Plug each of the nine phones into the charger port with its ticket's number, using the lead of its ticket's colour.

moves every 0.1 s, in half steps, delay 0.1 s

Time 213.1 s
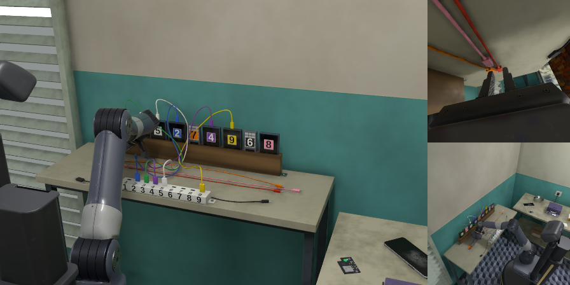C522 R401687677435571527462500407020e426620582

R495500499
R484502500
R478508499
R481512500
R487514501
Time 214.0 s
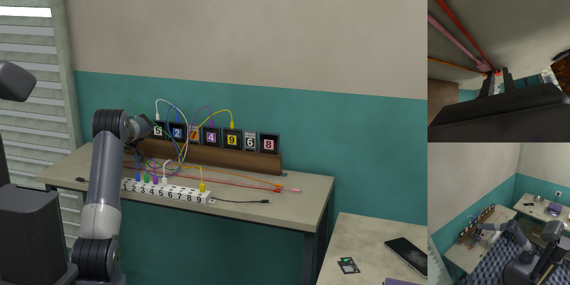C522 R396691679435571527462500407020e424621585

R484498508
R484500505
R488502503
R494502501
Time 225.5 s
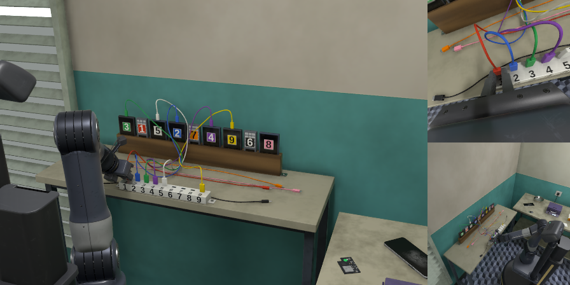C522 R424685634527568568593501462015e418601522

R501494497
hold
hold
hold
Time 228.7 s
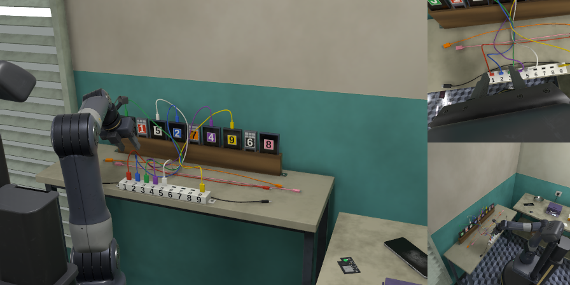C522 R432653630529585544595479477046e417601522

R574450499471484487500
R578458497471484487500
R585464497471482487500
R588470495473480486500
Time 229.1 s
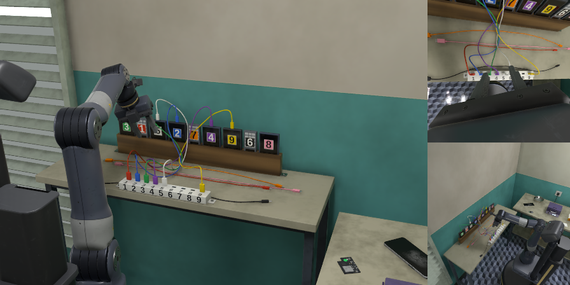C522 R448643630533590528594467495046e418601532

R588476495474480488500
R589482492474480488500
R589490492474480488500
R592494493474478488500
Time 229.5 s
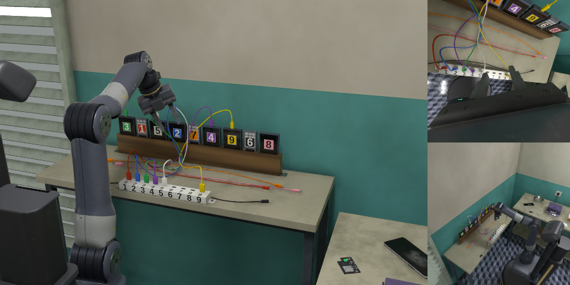C522 R468638629537592515590461517046e422602543

R592500493475478490500
R591504491473478491500
R591508491473476491500
R587514493474476492500
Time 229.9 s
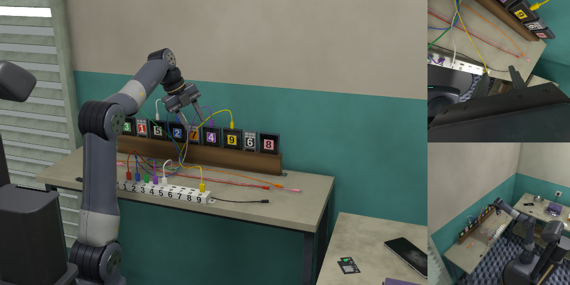C522 R485638627541591504584460537046e427604550

R586520492474478492500
R585524493474478492500
R582530492474478492500
R579536491473478491500
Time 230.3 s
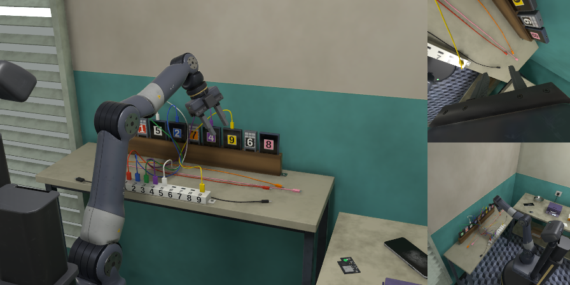C522 R507643626547588493572467561046e437610560

R573538493473478491500
R571544494474478492500
R563552496474478492500
R555560494473478491500
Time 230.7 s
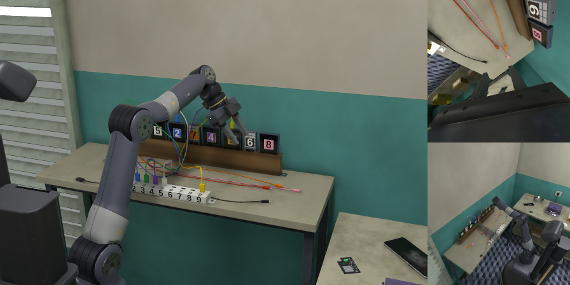C522 R523653625554583484558478578046e444614566

R547568497473478491500
R537574499474480492500
R522580498474482492500
R512578500479486492500
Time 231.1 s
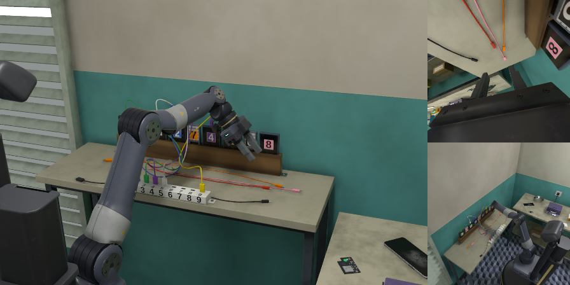C522 R532667624561576477546490588046e447617570

R504558500486490497500
R502534499495494499500
R499514498499498498500
hold
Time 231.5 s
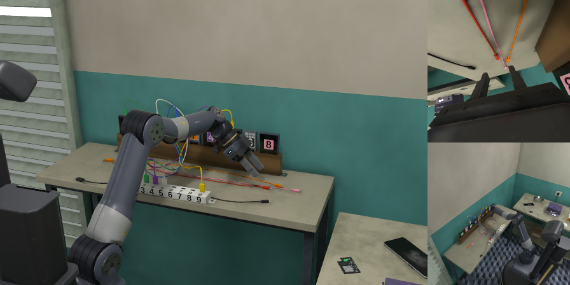C522 R534680624565571474538499593046e449619573

hold
hold
R507506496500500500468
R515518493
R522532489500498500500
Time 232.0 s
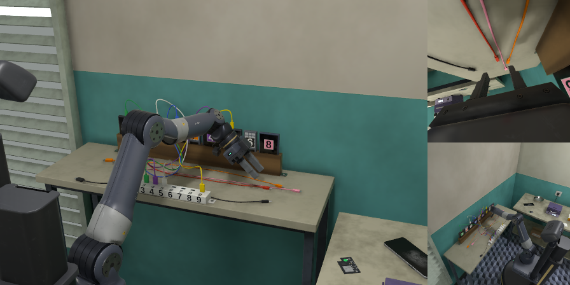C522 R535682624566571473538500593040e450620573

R525540487
R520534490
R510526496
R502518499
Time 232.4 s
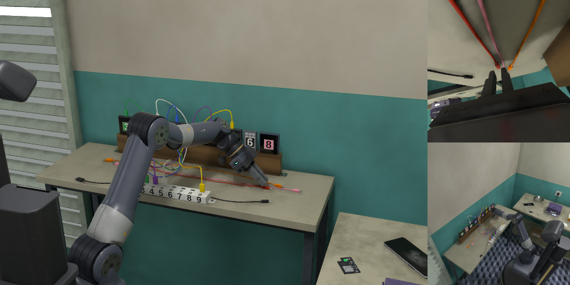C522 R539689622566571474537500593014e452622574

R501516497
hold
hold
hold
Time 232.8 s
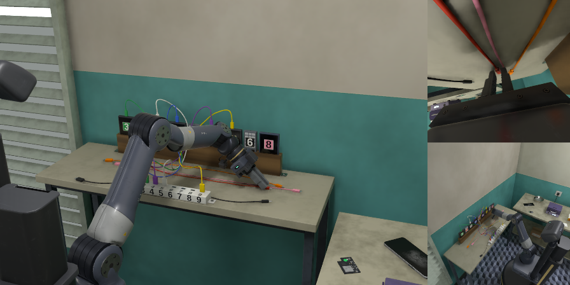C522 R540691623566570474537499593014e453622574

R499504498499500503486
hold
hold
hold
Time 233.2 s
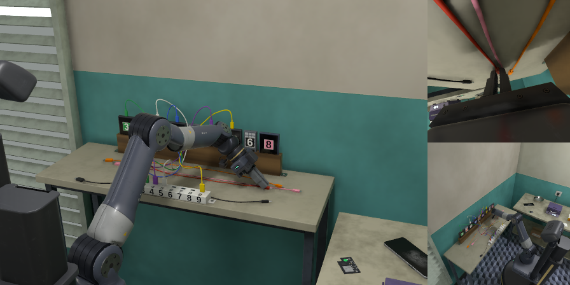C522 R540691623566571474537499593008e453623574

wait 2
R500492496
R500476496
R501446497
R499420498504502500500
R493408500508506502500
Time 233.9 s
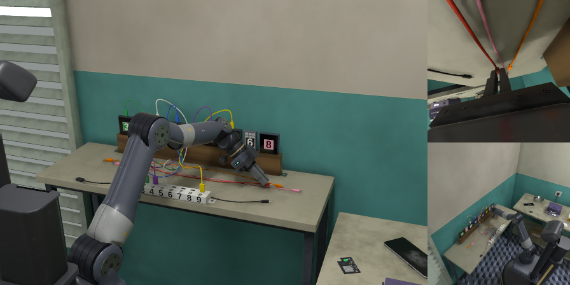C522 R540686622565571474537500593008e452621573

R488400500512508504500
R482402504519512507500
R473406510525514510500
R466422516528514511500
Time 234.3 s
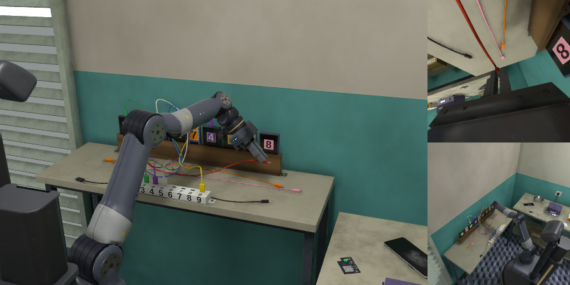C522 R536662623560577478544490589008e449618569

R459432521529516508500
R454442524530516507500
R452450525531516509500
R447454528531516509500
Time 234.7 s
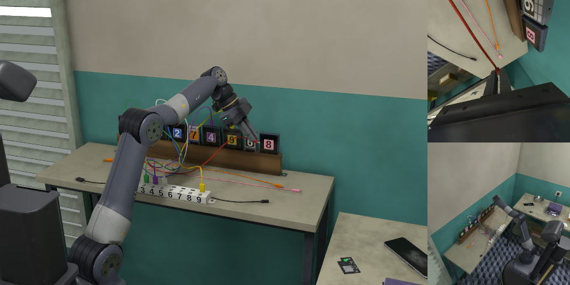C522 R528650628554583488554476581008e447616568

R444456532530516507500
R443460533530514507500
R438460536531514509500
R436462537530516507500
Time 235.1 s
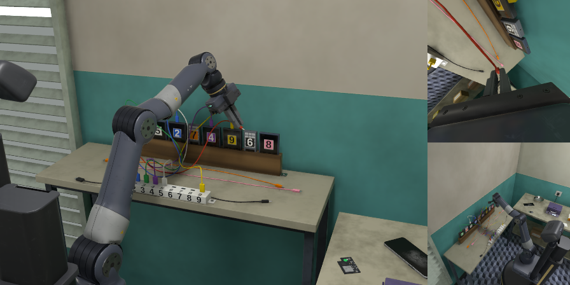C522 R516640635548588503564463567008e443614566

R435466540530516507500
R432466542530516507500
R432468542530516507500
R426468548530518507500
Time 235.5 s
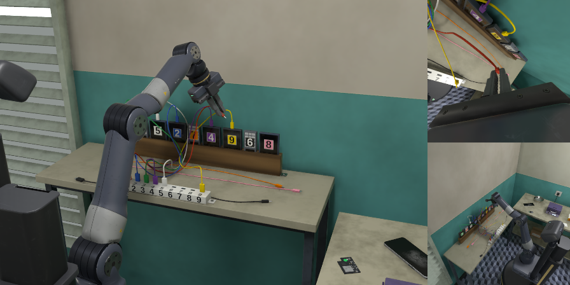C522 R500632645544588519575452546008e436611564

R426470548529518508500
R424472549529516508500
R421474551530516510500
R417476553530516510500
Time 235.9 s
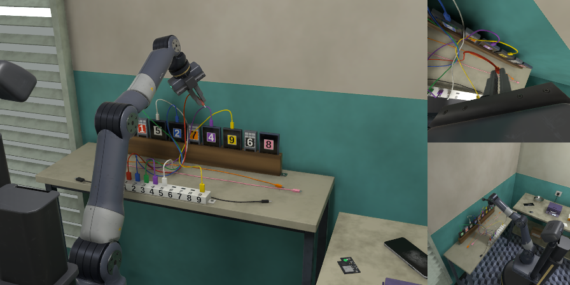C522 R483625656543584533583449524008e430610565

R416478554528516511500
R414480555529516513500
R417486556527514514500
R415492557527514514500
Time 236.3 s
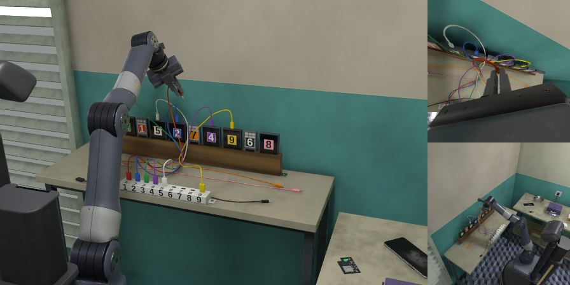C522 R467621667541580544588453505008e426610567

R416496558526514515500
R417502556524512516500
R418510557525512518500
R420522556524512520500
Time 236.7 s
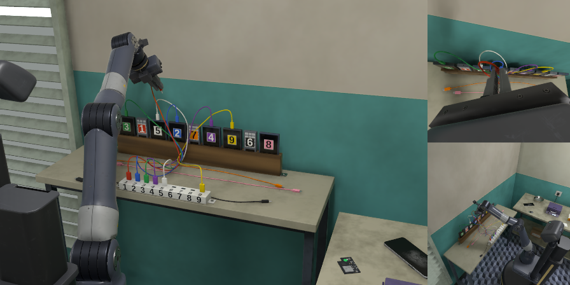C522 R446621681537575556593465485008e419613573

R425536553521512522500
R436556549518512526500
R451570542517512527500
R473578533515514524500
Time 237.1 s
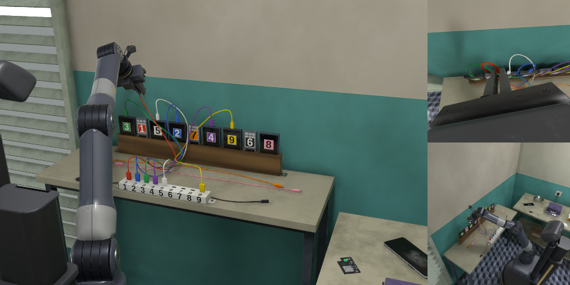C522 R432629692531572563595482474008e416615576

R493576523510514520500
R504556514507510512500
R505532509506508506500
R504510502
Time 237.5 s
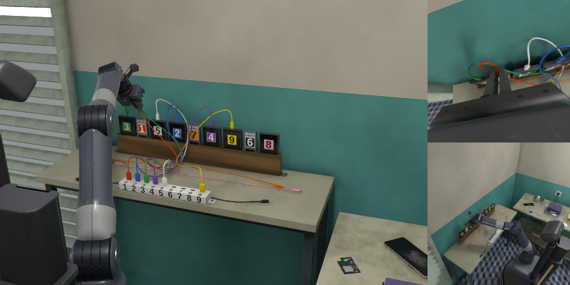C522 R428645699527570566593499463008e415615576

hold
hold
hold
R503506498
R503514498
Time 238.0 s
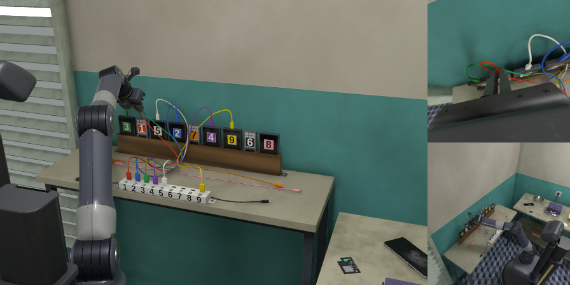C522 R429646699527570566593500462008e415615576

R502516496
R502514496
R501512497
R502510499
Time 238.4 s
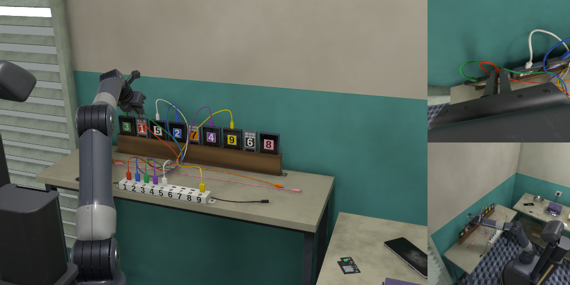C522 R429650699527570566593500462008e415615576

R501506497
R501508497
hold
hold
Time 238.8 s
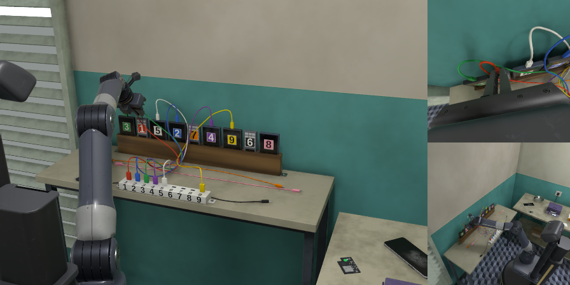C522 R429651699527569567593500462008e415615576

hold
R502516499497500502500
R503524501496500500500
R501532502494500501500
R501538502
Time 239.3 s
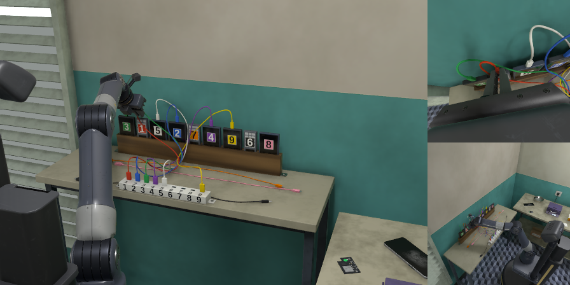C522 R429652699527569567593500462008e415615576

R501530502494500501500
hold
R501518502494500501500
R502506499497500502500
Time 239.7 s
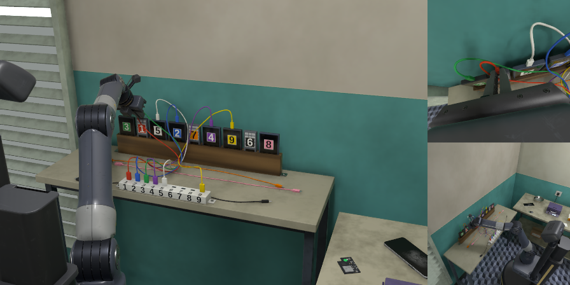C522 R429653699528569567593500462008e415615576

R502500499
R501496497498500501500
hold
hold
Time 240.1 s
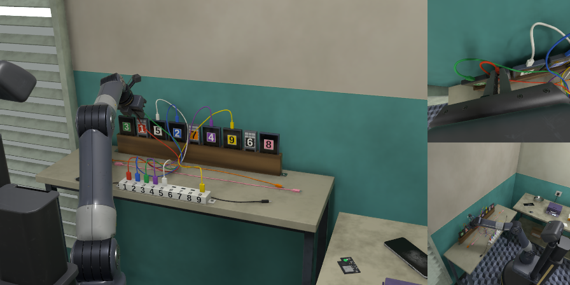C522 R429653699527570566593500462008e416615576

hold
hold
R501498497500500500510
hold
hold
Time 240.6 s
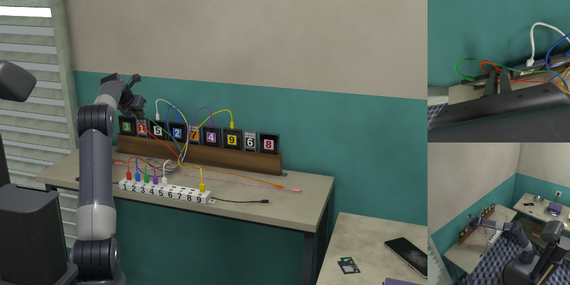C522 R429653699527570566593500462017e416615576

hold
R501498497
R498490489
R493478476
R487464459498502501500
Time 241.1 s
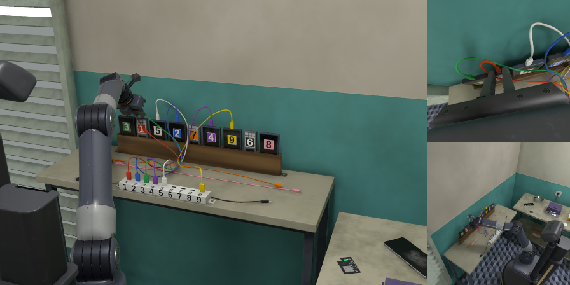C522 R428651697527570566593500462018e415614574

R482454448497504507500
R486456462495508519500
R494466483494510529500
R498470497495508534500
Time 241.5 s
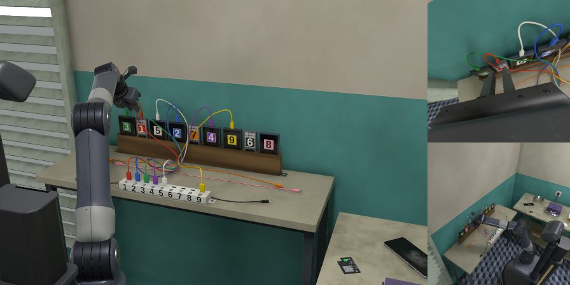C522 R425642690521575563590511457018e415611569

R496468498499506536500
R495468499501508537500
R492470498500510535500
R490470499500510535500
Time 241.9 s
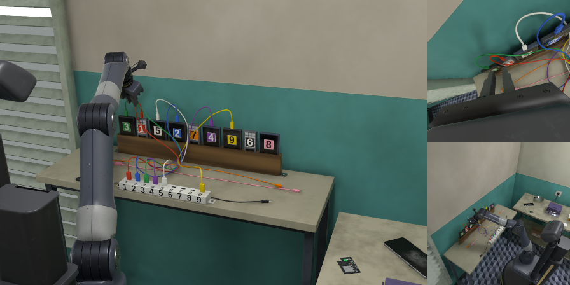C522 R423636689504579561581534452018e418613572

R490472499499512533490
R487474498499514533500
R486478497497514533500
R485478495497516533500
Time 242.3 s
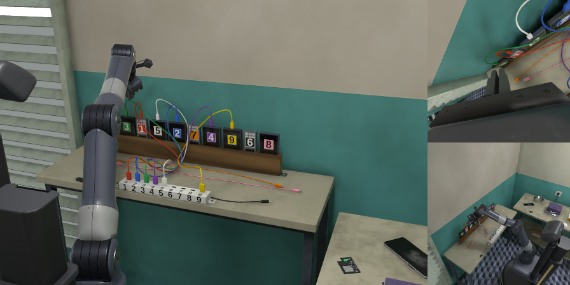C522 R420630689490579561565552444005e421615575

R484484496495516531500
R484488496493518530500
R485494495493520530500
R485496495492520529500
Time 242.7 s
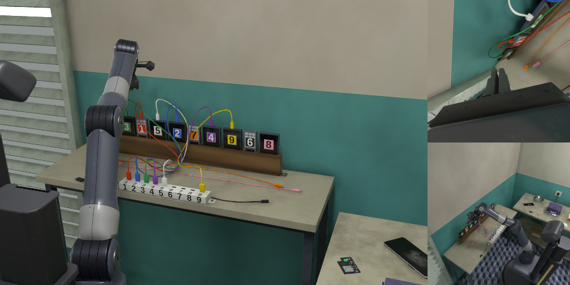C522 R417628689480578559543561434005e422616577

R484500493489520528500
R482508494486520527500
R484512493485518526500
R484520493483518527500
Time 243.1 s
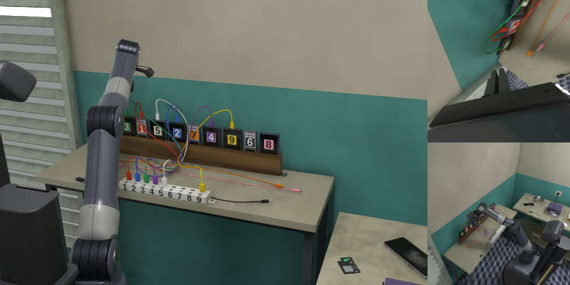C522 R413629688472579555519561423005e422617579

R486526492481518526500
R486534492481516526500
R486540492480514524500
R488546491478514525500
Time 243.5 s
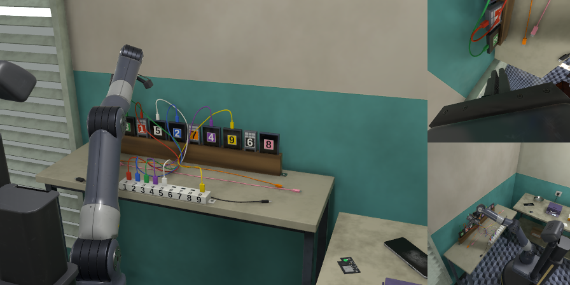C522 R410636687464580548500552414005e422618580

R489554493476512526500
R490562495478510525500
R491572494475510525500
R492580491475508525500
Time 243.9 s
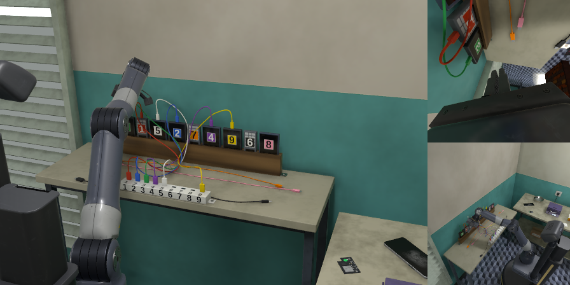C522 R407651686451579536482532407005e424620583

R495590491475506525500
R496596493477504524500
R497598495479504522500
R500596496482502520500
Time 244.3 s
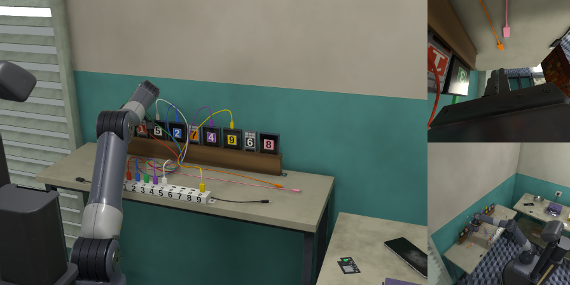C522 R406672685438575524475510404005e427625588

R500586496484500517500
R501560497489500509500
R499538498
R499516498499500503500
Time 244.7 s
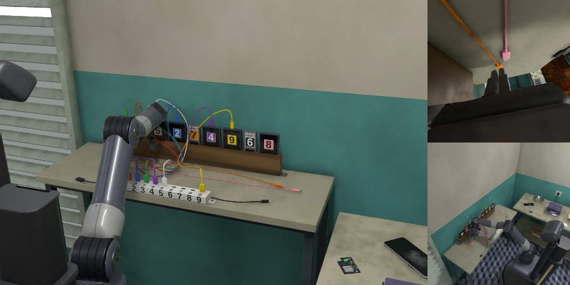C522 R406687685432571518474500403005e429630593

hold
hold
R501496497
hold
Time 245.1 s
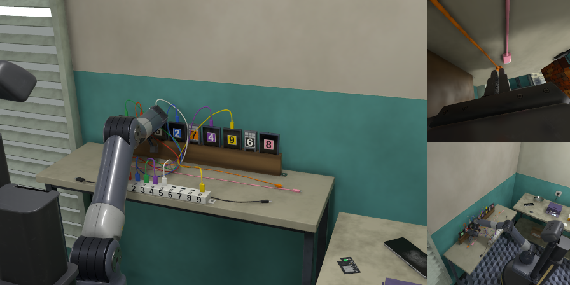C522 R405687685431571518474500403005e430630593

hold
R501498497500500500518
hold
hold
hold
